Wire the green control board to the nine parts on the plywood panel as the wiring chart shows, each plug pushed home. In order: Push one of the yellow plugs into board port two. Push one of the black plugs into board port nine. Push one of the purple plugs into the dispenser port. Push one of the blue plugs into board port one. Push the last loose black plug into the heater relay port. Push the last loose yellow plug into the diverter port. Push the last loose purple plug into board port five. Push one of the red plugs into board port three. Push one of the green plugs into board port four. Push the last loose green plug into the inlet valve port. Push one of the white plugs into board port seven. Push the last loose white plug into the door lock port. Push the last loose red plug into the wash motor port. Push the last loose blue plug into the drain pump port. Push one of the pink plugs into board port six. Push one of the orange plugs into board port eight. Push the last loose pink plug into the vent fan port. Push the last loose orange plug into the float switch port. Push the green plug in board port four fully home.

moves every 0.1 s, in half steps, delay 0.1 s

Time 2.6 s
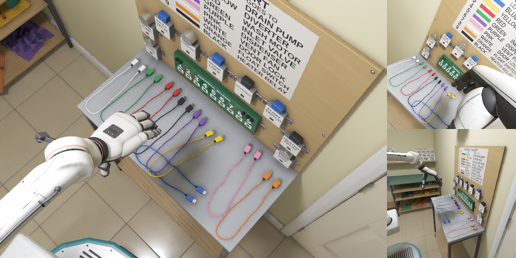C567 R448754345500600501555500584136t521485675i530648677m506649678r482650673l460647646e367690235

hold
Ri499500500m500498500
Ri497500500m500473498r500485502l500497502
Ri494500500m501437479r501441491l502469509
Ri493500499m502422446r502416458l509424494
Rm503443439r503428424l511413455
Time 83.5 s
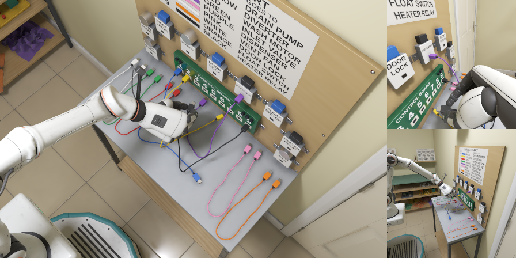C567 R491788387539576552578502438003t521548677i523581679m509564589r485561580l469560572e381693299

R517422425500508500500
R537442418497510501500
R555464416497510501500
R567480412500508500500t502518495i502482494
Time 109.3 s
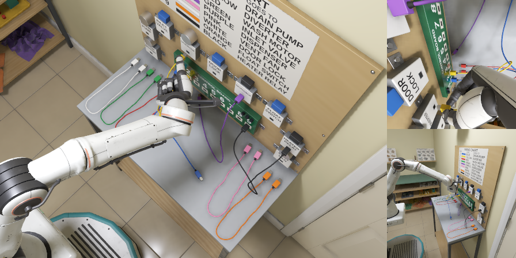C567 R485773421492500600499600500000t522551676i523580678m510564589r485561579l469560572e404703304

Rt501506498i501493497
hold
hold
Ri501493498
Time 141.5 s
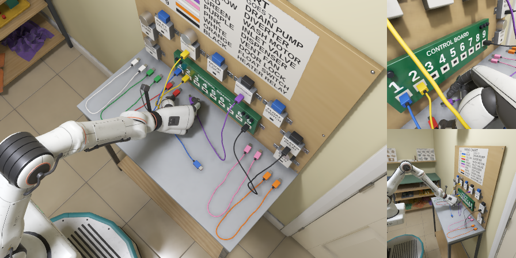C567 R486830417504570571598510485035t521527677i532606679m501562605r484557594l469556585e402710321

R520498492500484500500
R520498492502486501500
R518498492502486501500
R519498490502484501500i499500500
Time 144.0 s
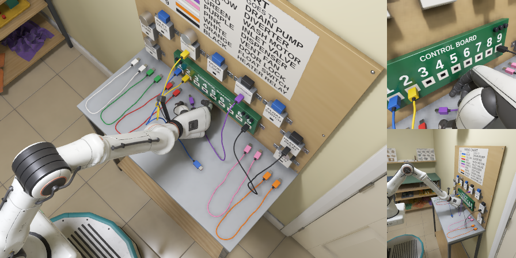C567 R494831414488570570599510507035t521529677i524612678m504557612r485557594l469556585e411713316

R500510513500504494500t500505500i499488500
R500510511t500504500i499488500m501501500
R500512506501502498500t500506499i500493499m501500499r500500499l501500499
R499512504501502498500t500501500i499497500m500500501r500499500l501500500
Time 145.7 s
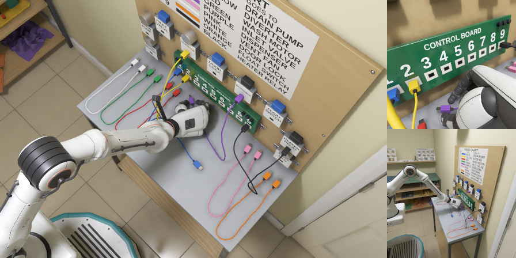C567 R494837418496571571600502504010t522544677i522589678m508562605r486557594l470556585e412717321

Rt499504500i500496500m501500500
Rt499504500i500496500
Rt499505500i500496500
Rt499505500i500496500
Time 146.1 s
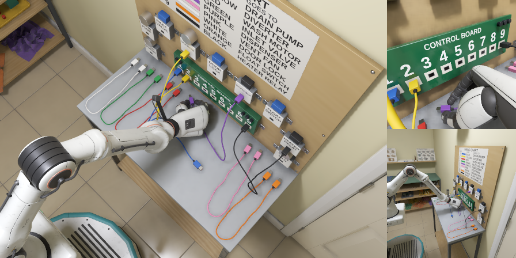C567 R494837418496571571600502504004t522548677i522585678m509562605r486557594l470556585e412717321

Rt499505500i500496500
Rt499501500i500499500
Rt499508498i501493498m500500499r500500498l500500499
Rt500514496i502487496m500499495r500500496l500500496
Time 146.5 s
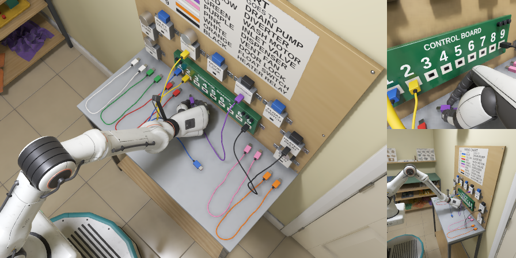C567 R494836418496571571600502504001t523550677i522583678m509562605r486557594l470556584e412717321

Rt500518494i503484495r500500496l501500496
Rm500500495r500500496l501501496
Rm500500495r500500496l501501496
Rr500500496
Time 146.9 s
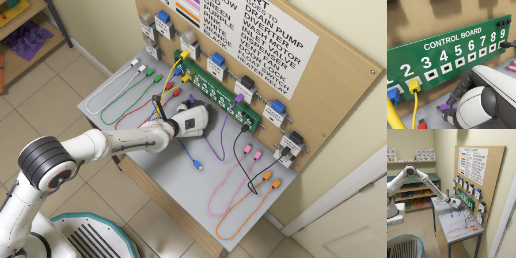C567 R494837418496571571600502504000t523552677i523582678m509562600r486557589l470556580e412717321

Rm500500496r500501496l500501497
R499498497t500518494i502483494m500500496r500501496l500501497
R496480488t500519493i502482493m500500496r500501496l500501497
R492460476501502498500t500517494i502484494m500500496r500501496l500501497
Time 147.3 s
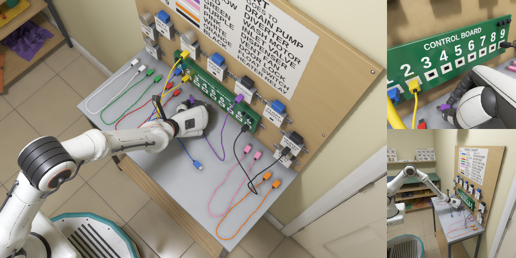C567 R494836417496571570600502504000t523552677i523582678m509562594r486558584l470558576e412717321

R496442454501512498500t500515495i502486495m500501496l500501497
R501440434501520498500t500513496i502488496r499502498l500501498
R504446433501520498500t500515495i502486495m500502498r499502498
R505458446498518499500t501517495i503484495
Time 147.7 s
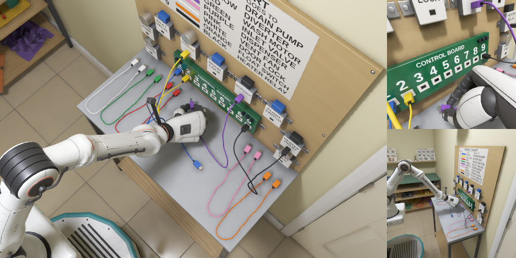C567 R494823405506570571600500492000t523552677i523582678m510563590r486560580l469559572e404706312

R506476468500514506500t501519494i503482494r500502499
R503488486501512513500t500520493i503481493
R503494491506514519500i503481493
R501492492508514524500
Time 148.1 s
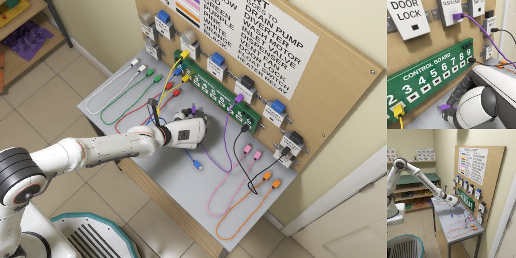C567 R495820400507570572598509482000t522552677i523582678m510564589r486561580l469559572e401703309

R500490489509516529500
R502488490509516529500
R502492488509514529500
R503494486509514527500
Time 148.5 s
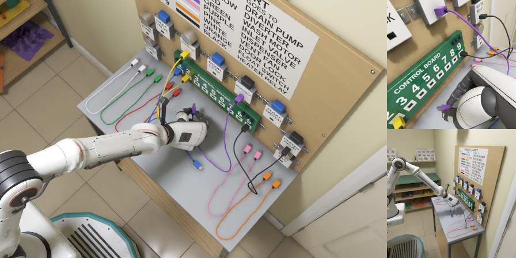C567 R495818399501565576591532472000t522552677i523582678m510564589r486561580l469559572e401702307

R500494487511514528500
R500492489511514528500
R502494490510514529500
R502494490512512530500
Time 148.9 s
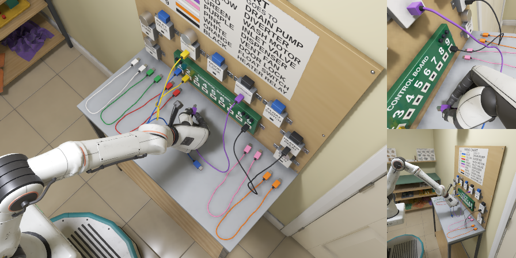C567 R495817397497559581580550466000t522552677i523582678m510564589r486561580l469559572e402702306

R502494490513512528500
R500494489514512526500
R500494489513512528500
R500494489513510528500
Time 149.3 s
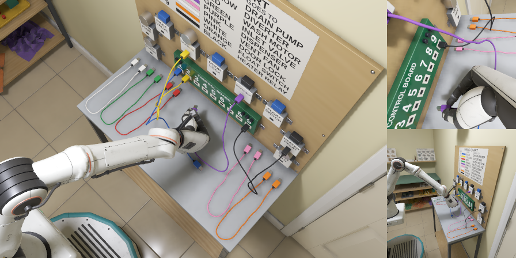C567 R495815396494548587560572465000t522552677i523582678m510564589r486561580l469559572e405703304

R500496489515510529500
R502496490516510527500
R500496489515512529500
R500496489515512529500
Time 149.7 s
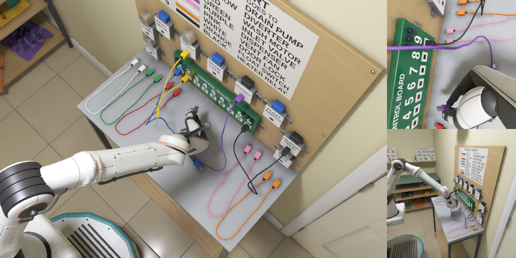C567 R495814394492538592543585469000t522552677i523582678m510564589r486561580l469559572e407704302

R499494491517510528500
R499496491517508528500
R497496490517508528500
R499496491517508528500
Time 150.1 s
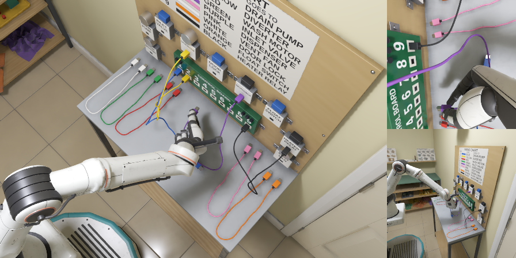C567 R495813392494523597518596479000t522552677i523582678m510564589r486561580l469559572e412707300

R498496493517508528500
R499498491516508525500
R496496492514508520500
R500498496511504517500
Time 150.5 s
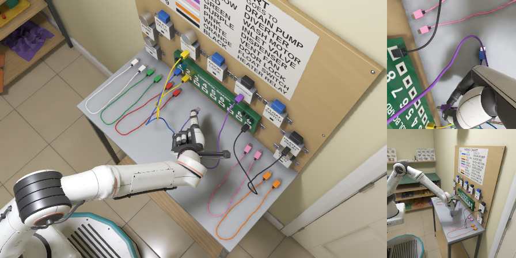C567 R496811391497510599498599490000t522552677i523582678m510564589r486561580l469559572e416709299

R511500511507502509500t501517494i503483494m500500499
R525504524t501518494i503482494
R532506535t501517494i503483494
R537506537t500515495i502485495
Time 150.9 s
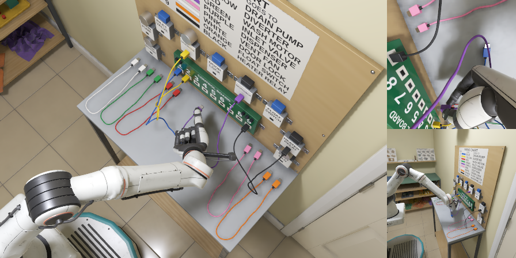C567 R500812396498507600494600493000t522552677i523582678m510564589r486561580l469559572e421714302

R533502532t501517495i503484495
R524500522t501519494i503482494
R512498513t501520493i503481493
hold
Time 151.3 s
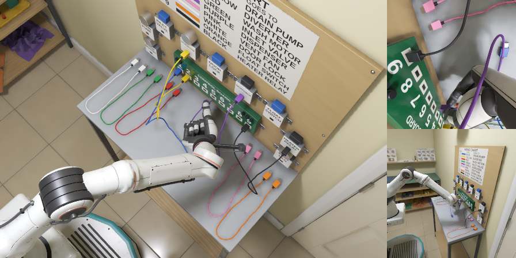C567 R506813402497507600493600493000t522552677i523582678m510564589r486561580l469559572e425719304

R498496499t501518494i503483494
Rt500512496i502488496r499500499
Rt500511497i502490497
R503498503496500505500i502489497
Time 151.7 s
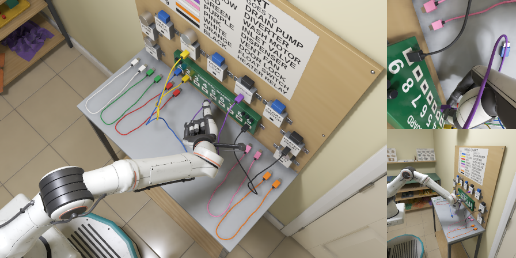C567 R506813402498507600494600493000t522552677i523582678m510564589r485561579l469559572e425719304

R507496505490500509500t500512496
R510496508491500507500t500514496i502487496
R510498508t500516495i502484495
R504500506t501518494i503482493
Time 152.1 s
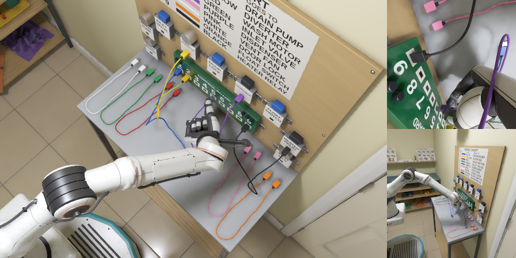C567 R508813403497512599489599488000t522552677i523582679m510564589r485561579l469559572e426721306

Rt502521493i503479492
R499496502501500498500t503523492i504477491
Rt503525491i504475490
R500496500
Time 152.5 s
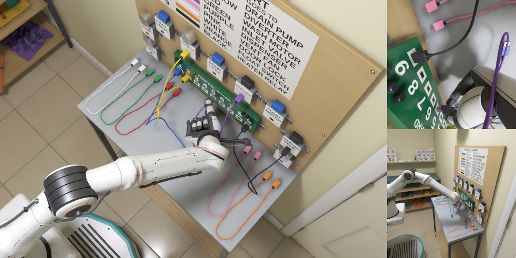C567 R508813404497512599489599488000t521552677i523582678m510564589r485561579l469559572e426721306

hold
hold
R499496497
R495496492
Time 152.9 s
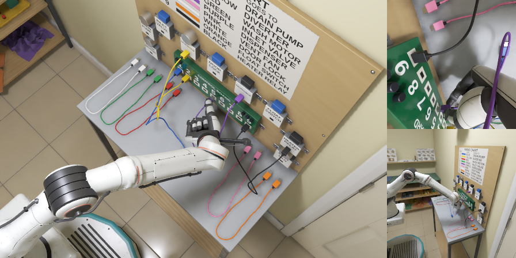C567 R508813403497512599489599488000t521553677i524582678m510564589r485561579l469559572e426721306

R494498493500500506500t502521493i502480492
R496500499498498512500t501514496i501487496
R502500505498498510500
R506498507t502516495i503484495
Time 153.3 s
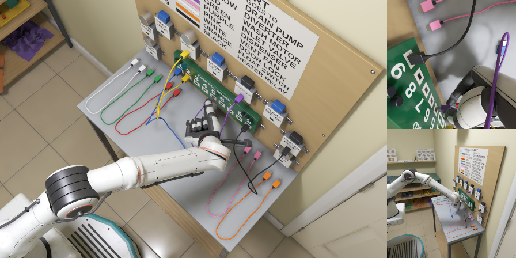C567 R508813403496513599484598487000t521552677i523582678m510564589r485561579l469559572e427722306

R504498506t502517494i503482494
Rt502516495i502483494
Rt502517495i502482494
Rt502512497i501488496
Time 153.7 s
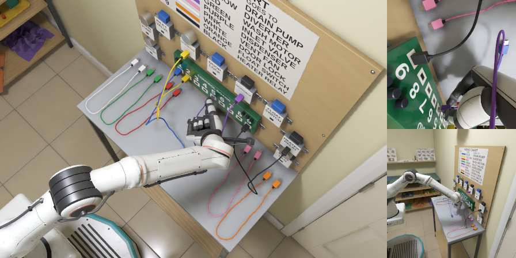C567 R509813404496513599483598487000t520553677i523582679m510564589r485561579l469559572e428724307

hold
R499498502499500502500i502487496
R504498508499502504500
R507498511498504506500t502514495i502486495
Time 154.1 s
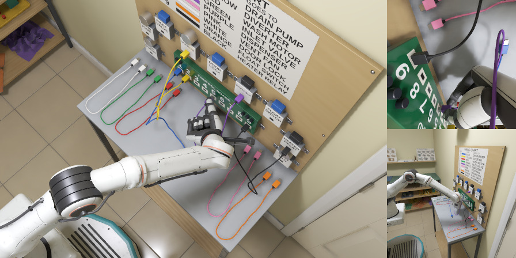C567 R509813404496513599482597486000t520552677i523582679m510564588r485561579l469559572e429725307

R505496510498504506500t503517494i503483494
R502496507498502506500t504519494i503480493
R504496508499502508500t505521493i504478492
R507496511498502510500t505523492i504475491
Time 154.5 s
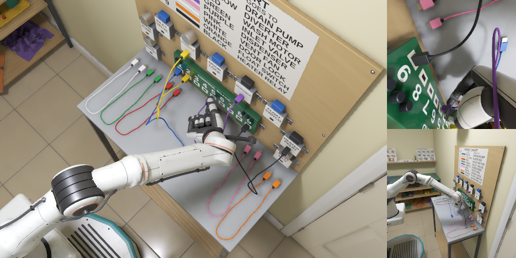C567 R510813405497515599477596485000t519553676i522583679m510564588r485561579l469559572e429726308

R506494513498502510500t505524491i504474490
R507494515498500510500i504474490
R507494515499500508500t507523492
R507492515
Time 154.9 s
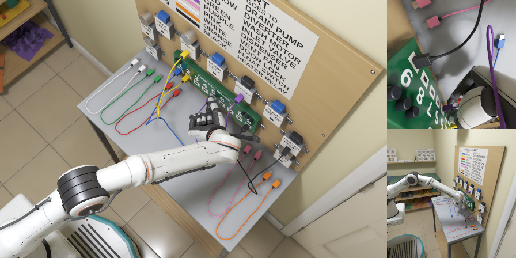C567 R511813406497516599470594484000t515556675i522583679m510564588r485561579l469559572e431729309

R501494513500500500500
R501494509
hold
hold
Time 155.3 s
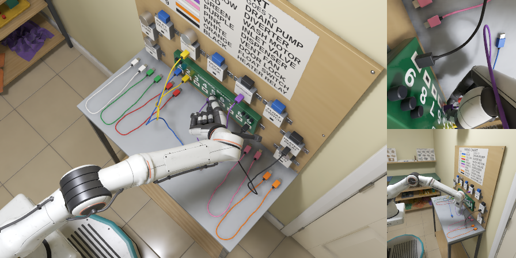C567 R511813407496517599469593483000t515556675i522583679m510564588r485561579l469559572e432731309

hold
R499496502500500500500t506517495i503480493
R498498495t502506498i501493498
R496498494t500499500i500501500
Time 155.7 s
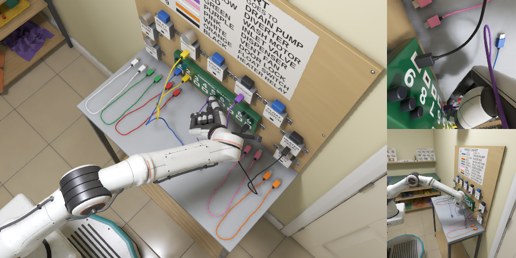C567 R511813407496517599468593483000t515555676i522583679m510564588r485561579l469559572e432730309

R496498492i500502500
R496496482t500499500i500502500
R495496466t500499500i499502500
R489496455t501494500i499504500m500499502r500499502l500499502
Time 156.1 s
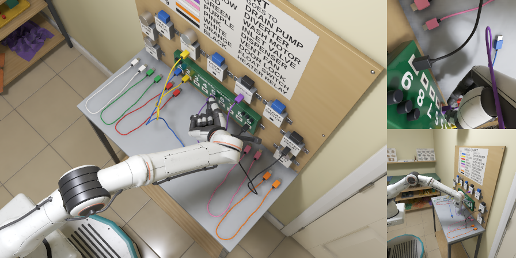C567 R511812404497517599469593483001t515553676i522586679m510564589r485561579l469559572e432729308

R478492451t503488500i499509499m500500503
R467488439t504488501i499507499m499498510r500497509l501497507
R459484432t504492501i500504499m499499506r500498506l501499504
R463486439m499499510r501496506l501498508
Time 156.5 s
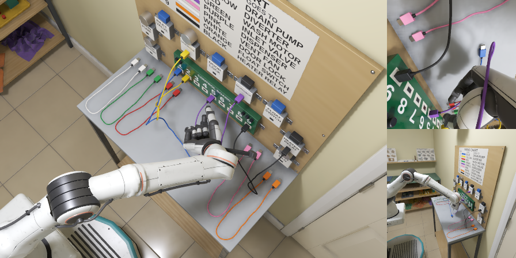C567 R506811392497516599469594484015t519541676i521594678m509562595r485558585l469557577e428722302

R471490457500498500500t502499500m500500507r501498505l501499506
R482494479500498494500m500500507
R490494492501498485500r500500503
R488490498500500477500m500500503r499501502l501500501
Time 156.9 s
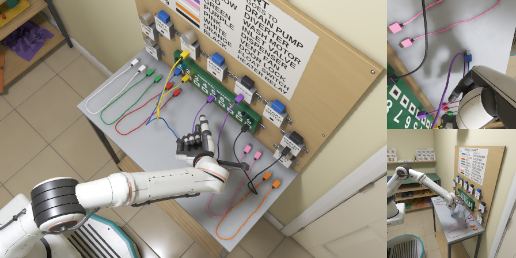C567 R501809384498516599474595484017t521540676i522594678m509562604r486556591l470555584e422713297

R484488496500502470500
R483486494498504465500r500501502
R483486494496504464500
R485486494494504466500
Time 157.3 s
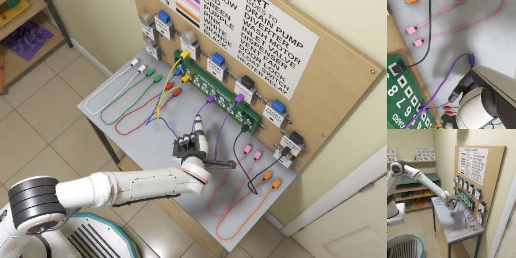C567 R498807383504516599499599484017t521540676i522594678m509561605r486557593l470555584e412705295

R484488496492504465500
R484486496491504467500
R485486494490504469500
R485486494488502470500
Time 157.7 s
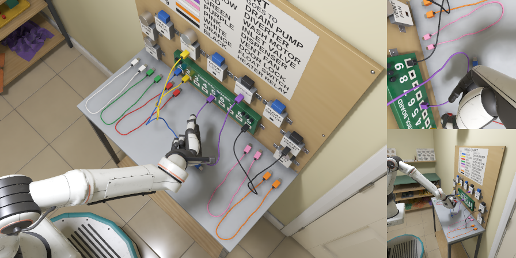C567 R496805382510520598520596479017t521540676i522594678m509561605r486557594l470555584e404700294

R484486496484502468500
R484484496484502468500
R484484496484502468500
R484484496481502470500
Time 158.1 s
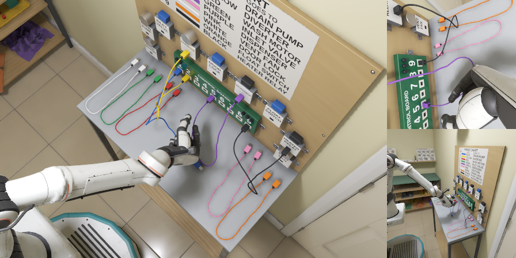C567 R494802381516527595542585468017t521540676i522594678m509561605r486557594l470555584e394695293

R484486496479502471500
R485486499478502473500
R485486499480502473500
R485484499479502475500
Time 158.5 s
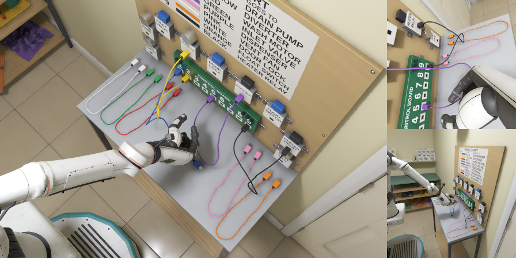C567 R491800380525539589560565454017t521540676i522594678m509561606r486557594l470555584e384692292

R485484499477502476500
R485484499472502477500
R485484499472500479500
R487484501472500479500
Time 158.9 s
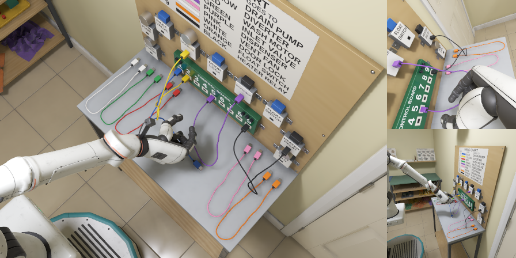C567 R488797379533549581569546444017t521540676i522594678m509561606r486557594l470555584e380691291

R487484501471502481500
R487484501470502483500
R487484501471502485500
R488484504471502485500
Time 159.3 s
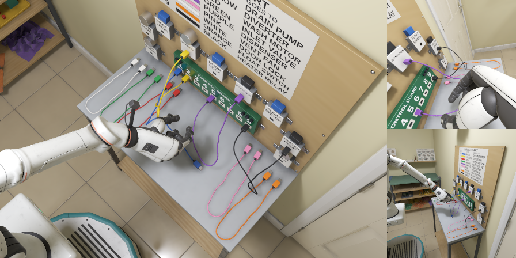C567 R485795378542562566573519435017t521540676i522594678m509561606r486557594l470555584e377691293

R488484504471502487500
R490488503476502491500
R490492505481502493500
R477496521491502497500
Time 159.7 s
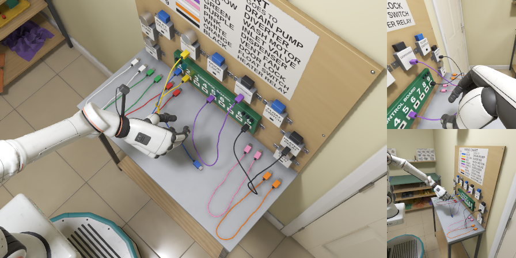C567 R483793378548570552573501432017t521540676i522594678m509561606r486557594l470555584e377691296

R457498542
R439498561502500501500
R428498573
R422500578503500503500
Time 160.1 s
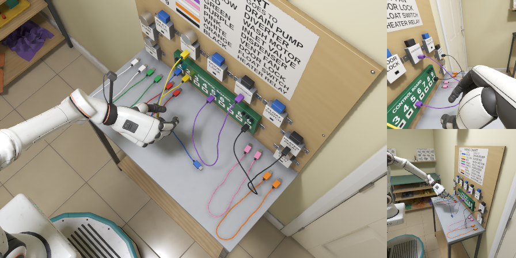C567 R473793388549571551572500431017t521540676i522594678m509561606r486557594l470555584e376692299

R421500580
R425506581503498503500
R433514584
R449532586
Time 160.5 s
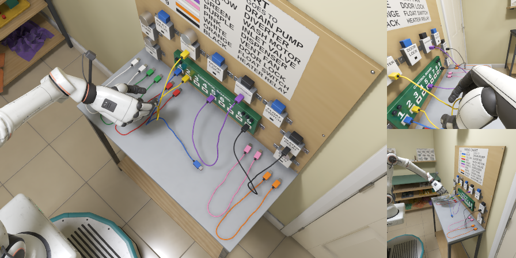C567 R456794406548571552572502431017t521540676i522594678m509561606r486557594l470555584e374695308

R466550586504498501500
R486568584
R500576579
R514580567502498501500
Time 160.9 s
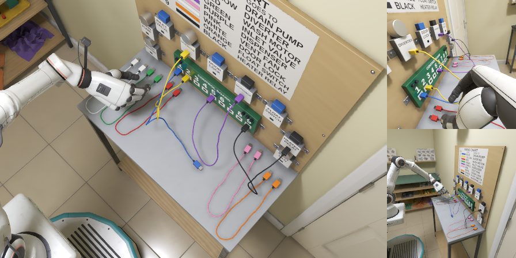C567 R450808427548571552572502430017t521540676i522594678m509561606r486557594l470555584e375707330

R522576555502500501500
R531574543
R538568529504502501500
R551554500
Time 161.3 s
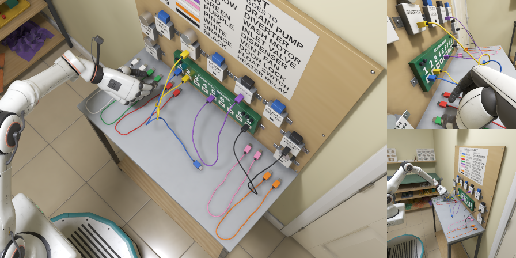C567 R455823436548571551571503430017t521540676i522594678m509561606r486557594l470555584e378718342

R558536475503500499500
R562518455
R558504447
R552498447
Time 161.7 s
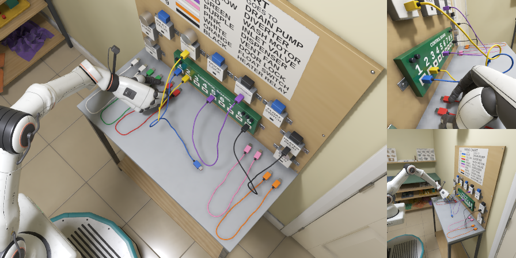C567 R469831430549571552571503429017t521540676i522594678m509562606r486557594l470555584e386721343

R543500454
R525500473
hold
R501496498500500500500
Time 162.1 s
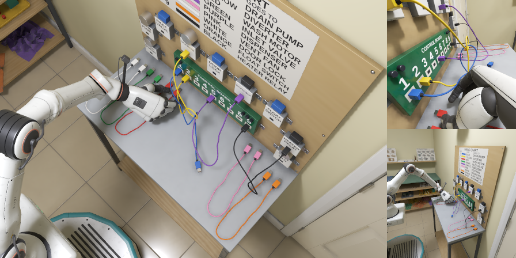C567 R474831424548571552571503430017t521540676i522594678m509562606r486557594l470555584e388720340

hold
hold
hold
hold
